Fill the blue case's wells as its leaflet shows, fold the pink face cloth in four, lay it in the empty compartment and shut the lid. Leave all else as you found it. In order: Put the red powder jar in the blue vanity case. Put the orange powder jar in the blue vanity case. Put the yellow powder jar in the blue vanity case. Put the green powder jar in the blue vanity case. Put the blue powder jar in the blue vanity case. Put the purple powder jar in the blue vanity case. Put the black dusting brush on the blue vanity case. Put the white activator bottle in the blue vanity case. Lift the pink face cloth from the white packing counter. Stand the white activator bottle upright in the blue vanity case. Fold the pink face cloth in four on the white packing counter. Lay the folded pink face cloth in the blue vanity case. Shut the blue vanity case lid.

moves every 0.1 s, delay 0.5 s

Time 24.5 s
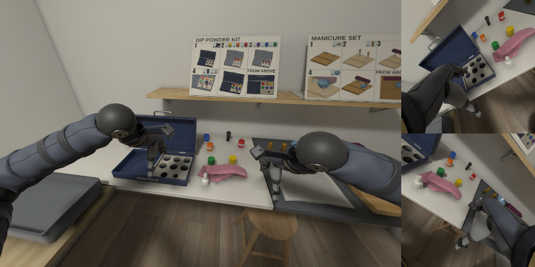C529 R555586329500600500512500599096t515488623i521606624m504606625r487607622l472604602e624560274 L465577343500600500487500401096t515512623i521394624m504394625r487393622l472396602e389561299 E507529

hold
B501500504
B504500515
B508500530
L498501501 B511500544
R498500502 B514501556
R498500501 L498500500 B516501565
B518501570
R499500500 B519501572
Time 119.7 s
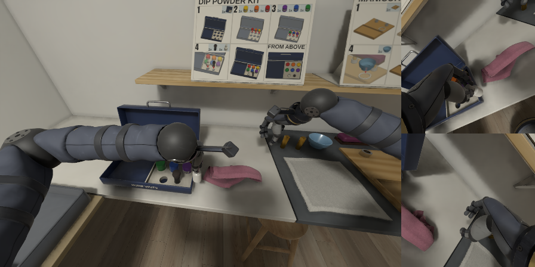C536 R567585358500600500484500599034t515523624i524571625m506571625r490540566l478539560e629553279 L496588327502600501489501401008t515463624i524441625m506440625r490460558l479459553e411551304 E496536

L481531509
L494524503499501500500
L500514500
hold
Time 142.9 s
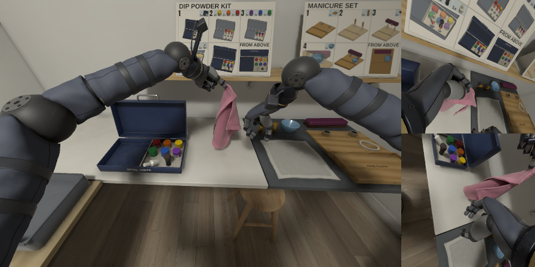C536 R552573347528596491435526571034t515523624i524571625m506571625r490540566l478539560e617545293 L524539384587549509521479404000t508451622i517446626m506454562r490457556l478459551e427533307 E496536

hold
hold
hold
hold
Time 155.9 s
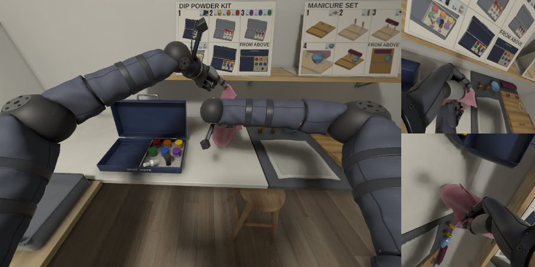C536 R533579374579550536446527580000t513538625i523549625m507551627r490542556l478542551e583539314 L524539384587549509521479404000t508451622i517446626m506454562r490457556l478459551e427533307 E496536

hold
hold
hold
hold
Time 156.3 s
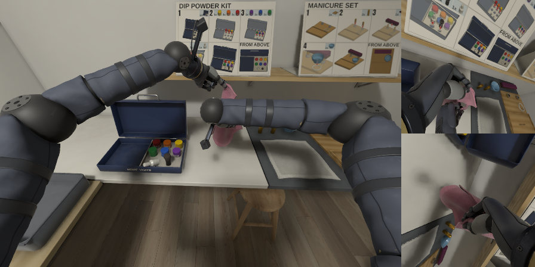C536 R533579374579550536446527580000t513538625i523549625m507551627r490543556l478542551e583539314 L524539384587549509521479404000t508451622i517446626m506454562r490457556l478459551e427533307 E496536

hold
hold
hold
hold
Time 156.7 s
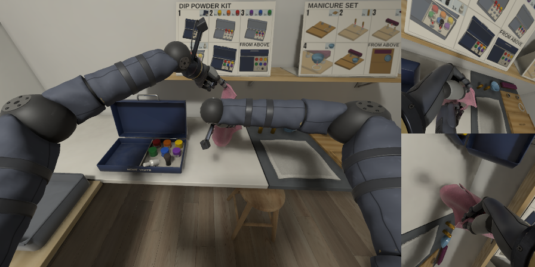C536 R533579374579550536446527580000t513538625i523549625m507551627r490543556l478542551e583539314 L524539384587549509521479404000t508451622i517446626m506454562r490457556l478459551e427533307 E496536

hold
R506494498500501504500 L495501500500501501500
R512487496500502508500 L489504500501502502500
R518480494499503513500 L483506499502504503500e485503497
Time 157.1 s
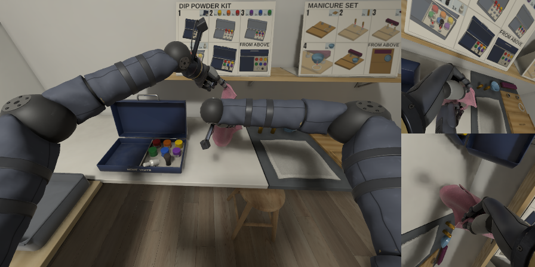C536 R533579374579550536446527580000t513538625i523549625m507551627r490543556l478542551e583539314 L524539384587549509521479404000t508451622i517446626m506454562r490457556l478459551e427533307 E496536

R522476493498504516500 L480508498503506505500e483504496
R522473493498504518500 L479509499504506505500e483508497
R519472494498504519500 L483511497503507505500e485509497
R515471495497504519500 L487512496503507505500
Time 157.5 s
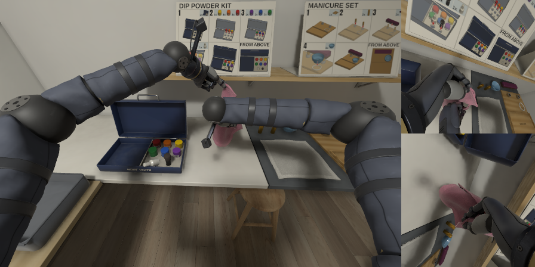C536 R535577373576555535446524580000t513538625i523549625m507551627r490543556l478542551e587538312 L522540384586550508520480404000t508451622i517446626m506454562r490457556l478459551e426534306 E496536

R512471496497504518500e518494486 L489512495503506505500
R510470498498504518500 L492513493503506505500
R508470499498504518500 L494513492503506505500
R505471502497504519500 L497513490503507505500
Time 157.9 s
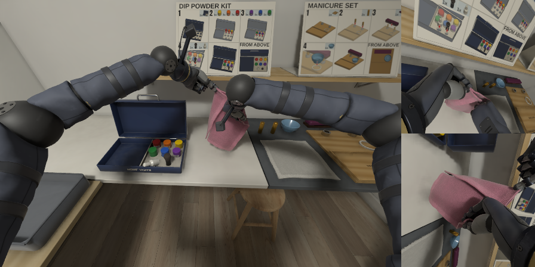C536 R543566371561574529445512583000t513538625i523549625m507551627r490543556l478542551e600537305 L514544383583556503512486402000t508450621i517446626m506454562r490457556l478459551e419536305 E496536

R503471505497505519500 L499513488503506505500
R501471507498505519500 L501514485503506505500
R499471508498505518500 L503514483503506505500
R498471509498505518500 L504514483503506506500
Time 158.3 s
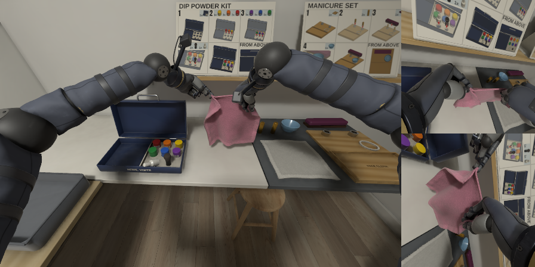C536 R547556369543587524448502585000t513538625i523549625m507552627r490543556l478542551e606535301 L510550381579561498505491401000t508450621i517446626m506454562r490457556l478459551e415539304 E496536

R498471510499505518500 L504515483503506506500
R500476509500504515500 L502514486502504505500
R501482507501503510500 L501511490501503504500e497498498
R502489505501503505500e500495498 L499508494t514467478
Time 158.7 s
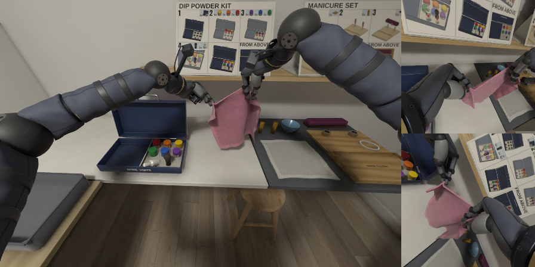C536 R545542371515597517454491588000t513539625i523549625m508552627r490543556l478542551e607534300 L512555373574567494494497400000t507450621i518446626m506454562r490457556l478459551e412541304 E496536

hold
R504494502 L497506499
hold
hold
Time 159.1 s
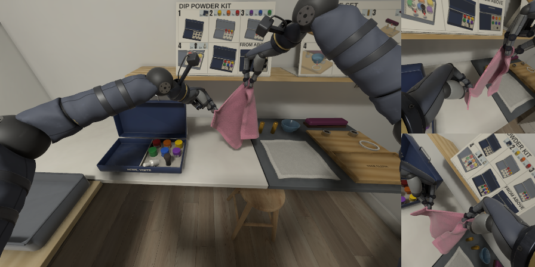C536 R542534374494599514460484590000t513540625i523549625m508552627r490543556l478542551e605534301 L514559368570571492488501401000t507448620i518447626m506454562r490457556l478459551e411541303 E496536

hold
hold
hold
Lt512472484i506536478m500501501
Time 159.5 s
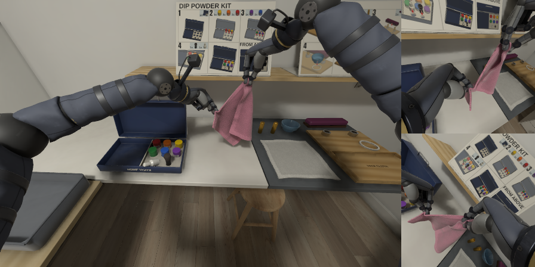C536 R542533374493599514461484591000t513540625i523548624m508552627r490543556l478542551e606533300 L514559367570571492487501401000t507448620i518447626m506454562r490457556l478459551e411541303 E496536

Lt510486493i502518492m500505510
Lt505517505i501484503m499495540r500501502l500500501
Lt503541507i503455501m499462560r500501503l501501503
R503496501 Lt503552504i505452500m500443551r501503507l501502506
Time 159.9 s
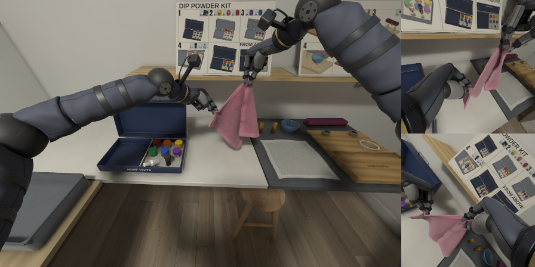C536 R542533374492599514461484591000t513540625i523548624m508552627r490543556l478542551e606533300 L514559367570571492487501401000t507448620i518447626m506454562r490457556l478459551e411541303 E496536

Lt505539499i504471497m501447521r500502507l501503505
Lt505526496i503485496m501472503l500501505
Lt503515496m501488499r500499503
Lt501508498r500500502
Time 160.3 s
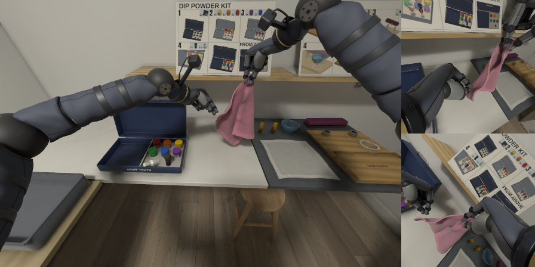C536 R543532375493599515462483591000t512540625i523548624m507552627r490543556l478542551e606533300 L513561367569572491487500401011t511465626i518429629m505449604r490458558l478459552e411541303 E496536

hold
Lt500501500
hold
hold
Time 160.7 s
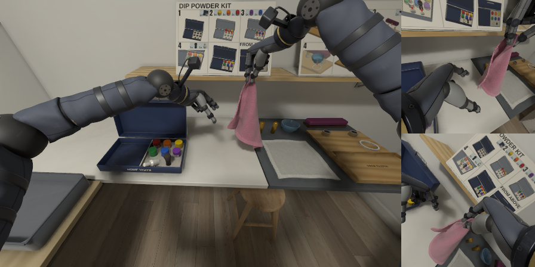C536 R543532375493599516462483591000t512540625i523548624m507552627r490543556l478542551e606533300 L513560367569572491487500401096t515509624i523397625m506396626r490460565l478461559e411541303 E496536

hold
hold
hold
hold
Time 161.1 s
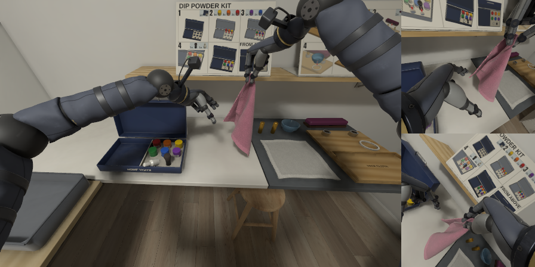C536 R543532375493599516462483591000t512540625i523548624m507552627r490543556l478542551e606533300 L514560367569572491487500401096t515512623i523394624m507394625r490460566l478461559e411541303 E496536

hold
hold
hold
hold
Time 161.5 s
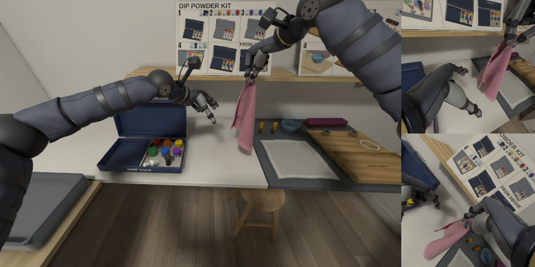C536 R543532375493599516462483591000t512540625i523548624m507552627r490543556l478542551e606533300 L514560367569572491487500401096t515512623i523394624m507394625r490460566l478461559e411541303 E496536

hold
hold
hold
hold
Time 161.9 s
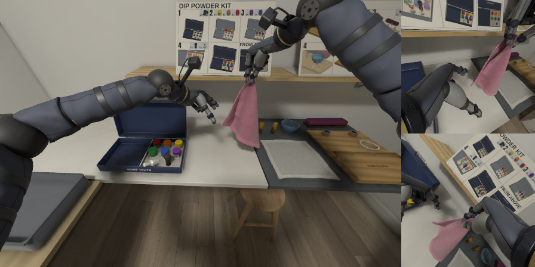C536 R543532375493599516462483591000t512540625i523548624m507552627r490543556l478542551e606533300 L514560367569572491487500401096t515512623i523394624m507394625r490460566l478461559e411541303 E496536

hold
hold
hold
hold
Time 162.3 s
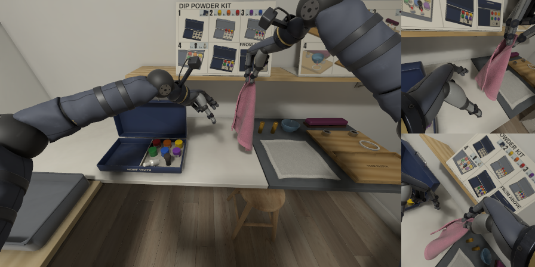C536 R543532375493599516462483591000t512540625i523548624m507552627r490543556l478542551e606533300 L514560367569572491487500401096t515512623i523394624m507394625r490460566l478461559e411541303 E496536

hold
hold
hold
hold
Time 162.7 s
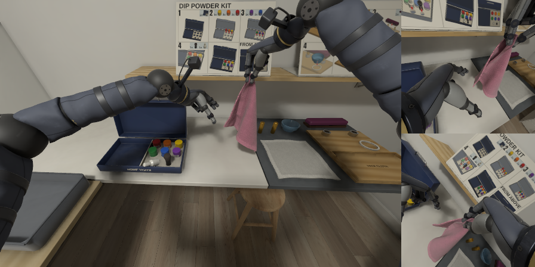C536 R543532375493599516462483591000t512540625i523548624m507552627r490543556l478542551e606533300 L514560367569572491487500401096t515512623i523394624m507394625r490460566l478461559e411541303 E496536

hold
hold
hold
hold
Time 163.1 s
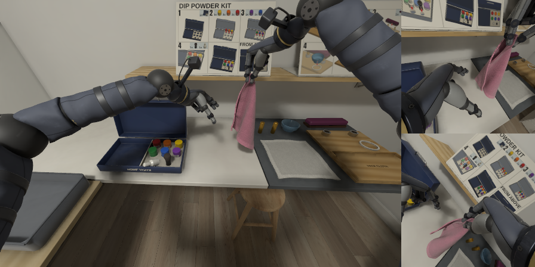C536 R543532375493599516462483591000t512540625i523548624m507552627r490543556l478542551e606533300 L514560367569572491487500401096t515512623i523394624m507394625r490460566l478461559e411541303 E496536

hold
hold
hold
hold
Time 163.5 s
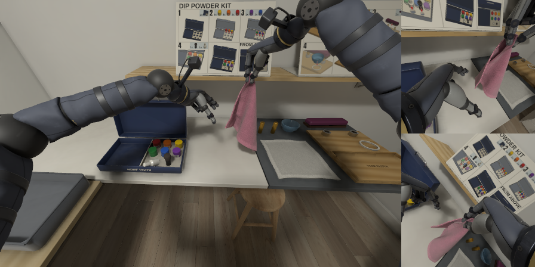C536 R543532375493599516462483591000t512540625i523548624m507552627r490543556l478542551e606533300 L514560367569572491487500401096t515512623i523394624m507394625r490460566l478461559e411541303 E496536

hold
hold
hold
hold
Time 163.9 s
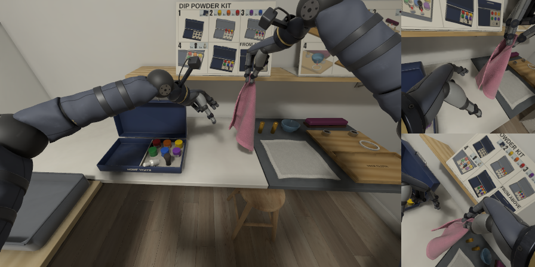C536 R543532375493599516462483591000t512540625i523548624m507552627r490543556l478542551e606533300 L514560367569572491487500401096t515512623i523394624m507394625r490460566l478461559e411541303 E496536

hold
hold
hold
hold
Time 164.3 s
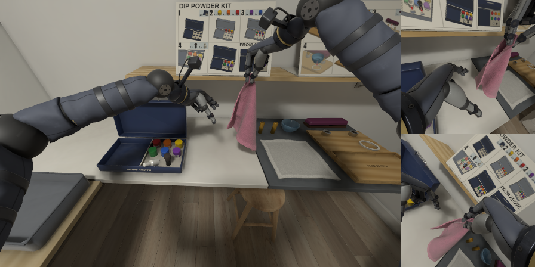C536 R543532375493599516462483591000t512540625i523548624m507552627r490543556l478542551e606533300 L514560367569572491487500401096t515512623i523394624m507394625r490460566l478461559e411541303 E496536

hold
hold
hold
hold
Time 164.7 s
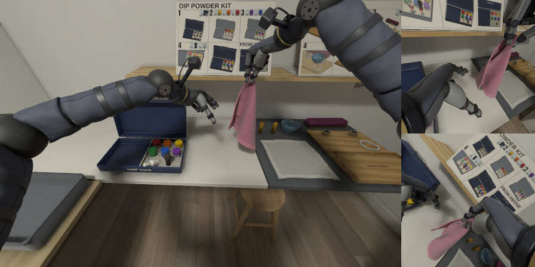C536 R543532375493599516462483591000t512540625i523548624m507552627r490543556l478542551e606533300 L514560367569572491487500401096t515512623i523394624m507394625r490460566l478461559e411541303 E496536

hold
hold
hold
hold
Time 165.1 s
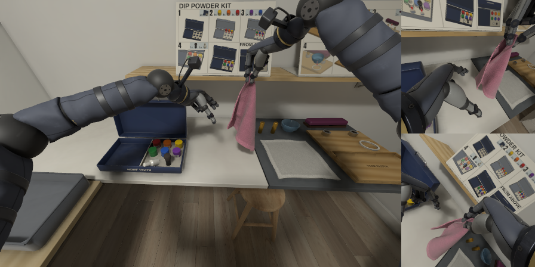C536 R543532375493599516462483591000t512540625i523548624m507552627r490543556l478542551e606533300 L514560367569572491487500401096t515512623i523394624m507394625r490460566l478461559e411541303 E496536

hold
hold
hold
hold
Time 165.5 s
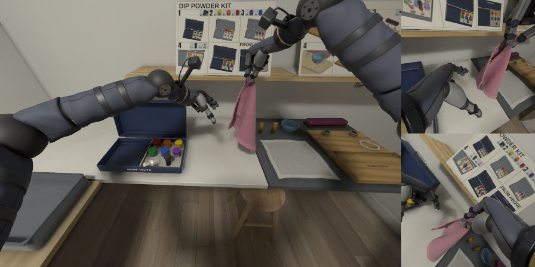C536 R543532375493599516462483591000t512540625i523548624m507552627r490543556l478542551e606533300 L514560367569572491487500401096t515512623i523394624m507394625r490460566l478461559e411541303 E496536

hold
hold
hold
hold
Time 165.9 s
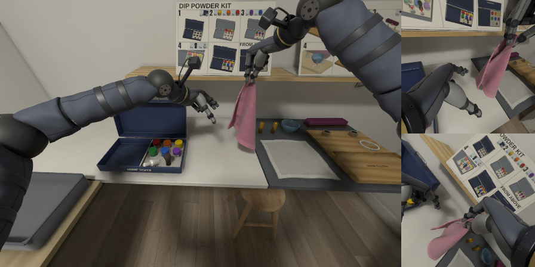C536 R543532375493599516462483591000t512540625i523548624m507552627r490543556l478542551e606533300 L514560367569572491487500401096t515512623i523394624m507394625r490460566l478461559e411541303 E496536

hold
hold
hold
hold
hold
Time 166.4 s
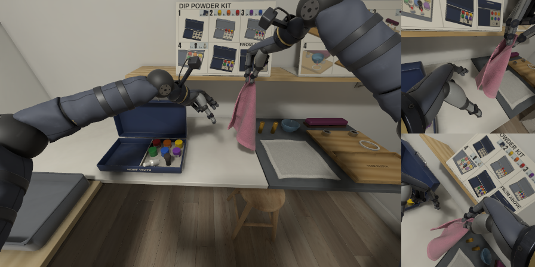C536 R543532375493599516462483591000t512540625i523548624m507552627r490543556l478542551e606533300 L514560367569572491487500401096t515512623i523394624m507394625r490460566l478461559e411541303 E496536

hold
hold
hold
hold
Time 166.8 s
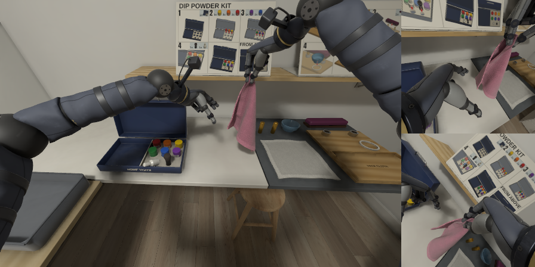C536 R543532375493599516462483591000t512540625i523548624m507552627r490543556l478542551e606533300 L514560367569572491487500401096t515512623i523394624m507394625r490460566l478461559e411541303 E496536

hold
hold
hold
Lt500497501i501503501m500504500
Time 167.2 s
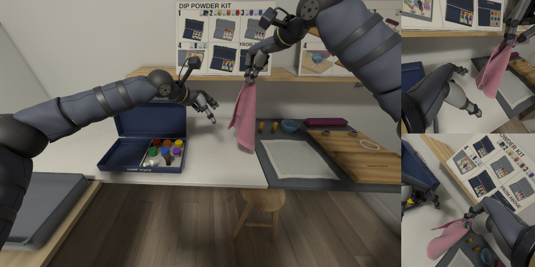C536 R543532375493599516462483591000t512540625i523548624m507552627r490543556l478542551e606533300 L514560367569572491487500401096t515512623i523394624m507394625r490460566l478461559e411541303 E496536

Lt500491503i500505502m500505501r500500499
Lt500498501i500502501m500502500r500499500
Lt500489502i500505501m500506500r500500499
L499500500t500500499i500501500m500502500r500500501
L492504497501497499500t500495501m500502500r500501500
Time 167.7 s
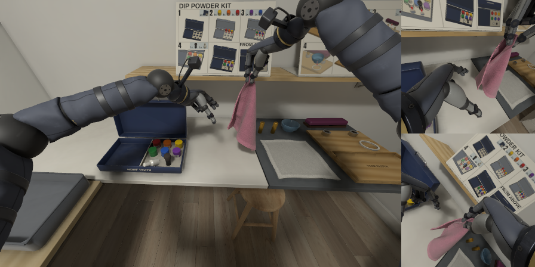C536 R543532375493599516462483591000t512540625i523548624m507552627r490543556l478542551e606533300 L514560367569572491487500401096t515512623i523395624m507394625r490460566l478461559e411541303 E496536

L484509493501494499500t500503499i500494498m500501500r500500501
L476513491501492499500t500500499i501497499
L473515490501490498500t500501499i501497499m500504500
L472516489501490498500t500498499i501497498
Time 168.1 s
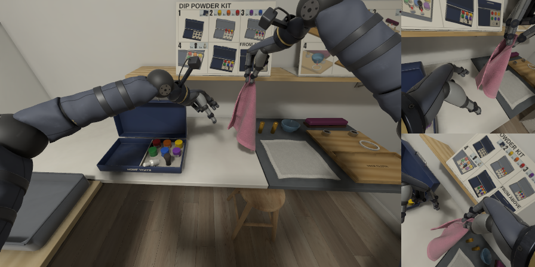C536 R543532375493599516462483591000t512540625i523548624m507552627r490543556l478542551e606533300 L514560367569572491487500401087t515504625i523403627m506401625r490460565l478461559e411541303 E496536

L472516489501490499500t500495500i500499498m500505500
L472516489501490500500t500497500i500502498m500501500e477508484
L472516489501490500500t500489501i500499500m500506500r500500498l500500499e478506483
L472516490502490499500t500498500i500497499m500502500r500500499l501500500
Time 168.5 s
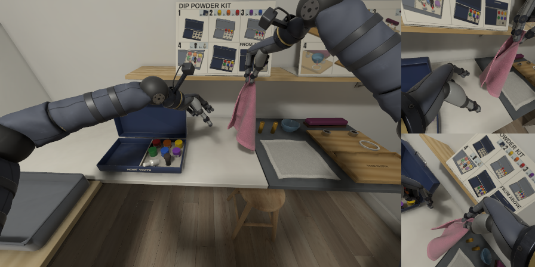C536 R543532375493599516462483591000t512540625i523548624m507552627r490543556l478542551e606533300 L506565364570571499497501400085t515503625i523404627m506402625r490460566l478461559e401543298 E496536

L472517490502490499500t500497500i500507499m500505500r500499500
L472516490501490500500t500499500i500507499m500504500r500500501l500500501
L472516490501490500500t500497500i500509500m500505500
L472516490501490500500i500504500m500504500
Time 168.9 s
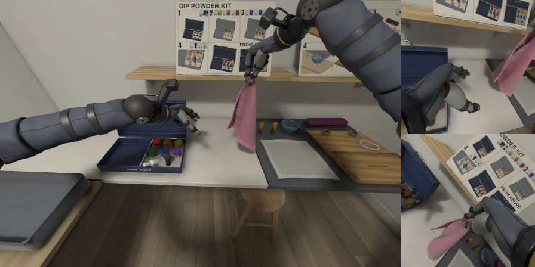C536 R543532375493599516462483591000t512540625i523548624m507552627r490543556l478542551e606533300 L494572360571570511513503401078t515500625i524406626m506406625r490460566l478461559e391546291 E496536

L473516490501490500500t500498500m500505500e484509482
L473516490501490500500t500498500i500503500m500504500e485507482
L473516490501490500500t500494500i500504500m500505500
L473517490501490500500t500497500m500504500
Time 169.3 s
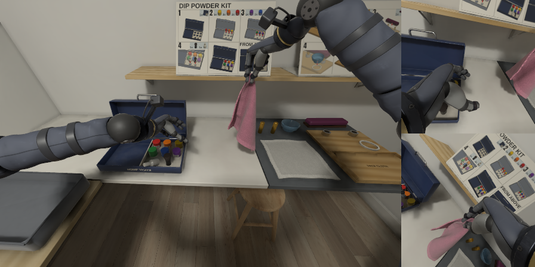C536 R543532375493599516462483591000t512540625i523548624m507552627r490543556l478542551e606533300 L481578356569569524528506404068t515495625i524410626m506412626r490460566l479461559e383552283 E496536

L474515491501490500500t500495500i500504500m500505500
L474516491501490500500i500504500m500504500
L473516490502490500500t500494500i500505500m500506500
L474516489502490500500t500496500i500505500m500504500
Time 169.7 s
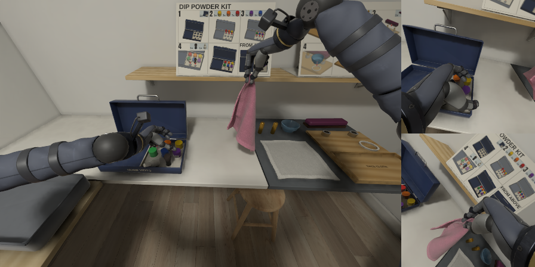C536 R543532375493599516462483591000t512540625i523548624m507552627r490543556l478542551e606533300 L469586352564568535542507410060t515492625i524415626m506418626r490460566l478461560e376557275 E496536

L474515489502489500500t500496500i500506500m500505500e493504484
L474515489502489500500t500495500i500506500
L475514489502490500500i500506500m500503500
L480515490501492500500t500495500
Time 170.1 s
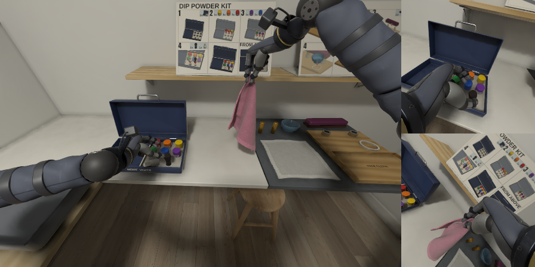C536 R543532375493599516462483591000t512540625i523548624m507552627r490543556l478542551e606533300 L458593349558567546555509417049t515486625i524421626m506424626r490460566l478461560e372561267 E496536

L487514494501495500500t500491498i500505499m500505499r500500499l501500499
L494509497t500497500i500501500m500501500r500499500l501500500
Li500499500r500499500
Lm500498500r500500501
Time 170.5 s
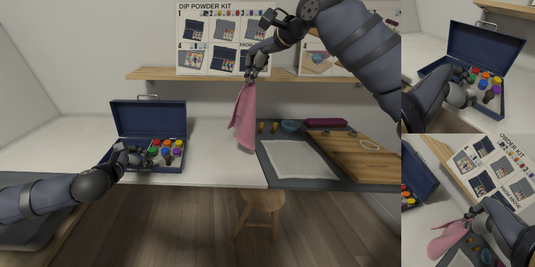C536 R543532375493599516462483591000t512540625i523548624m507552627r490543556l478542551e606533300 L446599344550565557568511427037t515481625i523428626m506429626r490460566l478461560e368564259 E496536

hold
hold
hold
Lr500500499
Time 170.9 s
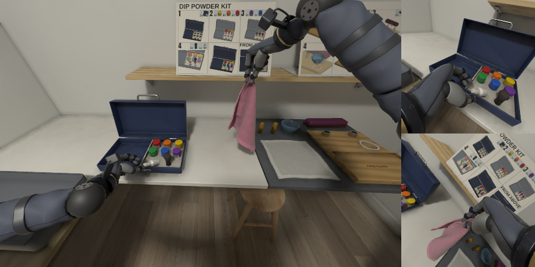C536 R543532375493599516462483591000t512540625i523548624m507552627r490543556l478542551e606533300 L441604342547564561572512432027t515474624i524432626m506432625r490460566l479461559e368565257 E496536

L500500500
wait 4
L502504503500499500500
L504508507
L506511509499499501500
L506511509
L505509508500499500500
L504506505
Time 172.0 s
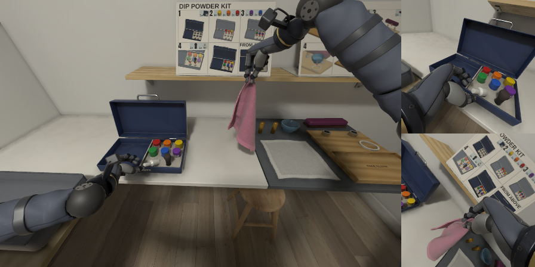C536 R543532375493599516462483591000t512540625i523548624m507552627r490543556l478542551e606533300 L441604342547564561572512432030t515476625i524431626m506431625r490460566l479461560e368565257 E496536

L502503503
hold
hold
Lt500494500i500505500m500504500
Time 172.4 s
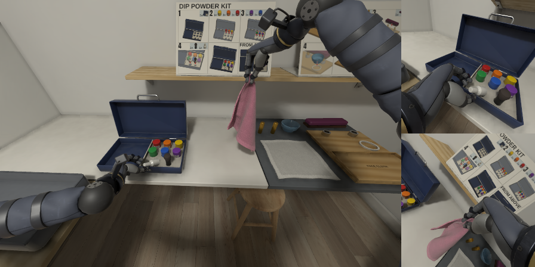C536 R543532375493599516462483591000t512540625i523548624m507552627r490543556l478542551e606533300 L443609346545565561573512433030t515476625i524431626m506431625r490460566l479461560e371568263 E496536

Lt500493500i500506500m500505500
Lt500493500i500506500m500505500
Lt500494500i500506500m500505500
Lt500494500i500506500m500505500
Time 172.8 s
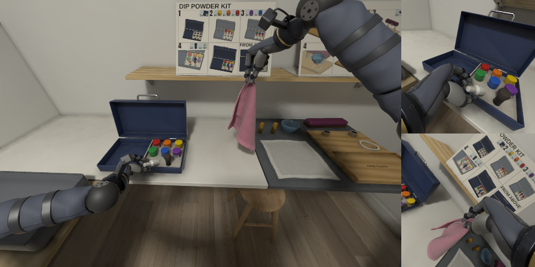C536 R543532375493599516462483591000t512540625i523548624m507552627r490543556l478542551e606533300 L444610347545565561573512433030t515476625i524431626m506431625r490460566l479461560e371569264 E496536

Lt500494499i500506499m500505500
Lt500498499i500506499m500502500
Lt500494498i500503499m500502499
Lt501487496i499504499m500504498r500500498l500500498
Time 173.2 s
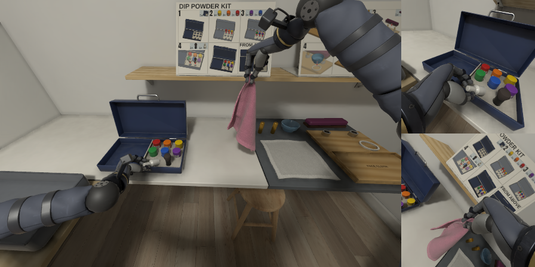C536 R543532375493599516462483591000t512540625i523548624m507552627r490543556l478542551e606533300 L444610347545565561573512433016t515468625i524438626m506437625r490460566l479461560e371569264 E496536

Lt502481493i498506497m500507496r500500497
L501499499t502481493i498508497m500508496r500500497l501500497
L501492500499500501500t501483494r500500497
L500484501497501502500r500500497l501500498
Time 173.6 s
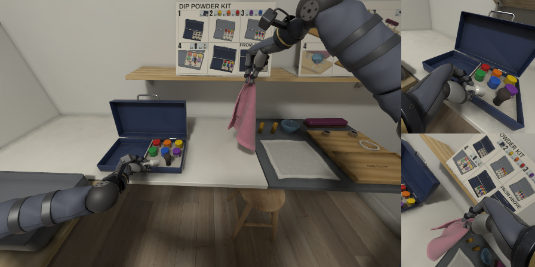C536 R543532375493599516462483591000t512540625i523548624m507552627r490543556l478542551e606533300 L444610347545565561573512433010t515466625i524443626m506440626r490460566l479461560e371569264 E496536

L502483503493502505500r500500497l500500498e501483508
L503487505490502509500r500500497l500500498
L503489506488503511500
L504490506487504511500t502483494r500499497l500499498
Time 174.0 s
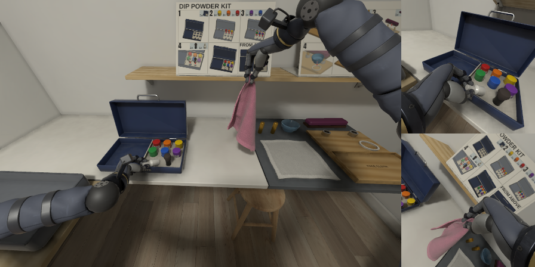C536 R543532375493599516462483591000t512540625i523548624m507552627r490543556l478542551e606533300 L444609347545565561573512433008t516463624i524442625m507439625r490460563l479461557e371569264 E496536

L504490506487503511500
L504490506488503511500
L505491506488503512500r499499499l500499499
L505493506488503512500
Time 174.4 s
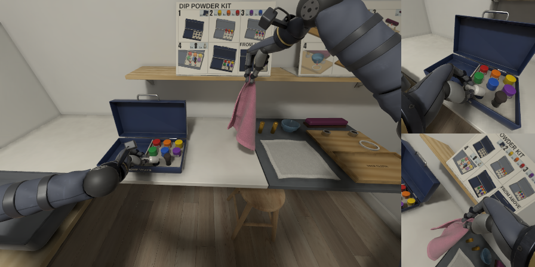C536 R543532375493599516462483591000t512540625i523548624m507552627r490543556l478542551e606533300 L445603349538578550570511429008t515464624i524442625m507439625r491460559l479461554e373562269 E496536

L506495507488504512500
L506496507488504512500m499509496r500499499l500499499
L507496506488503512500
L507496506489503512500e523485521
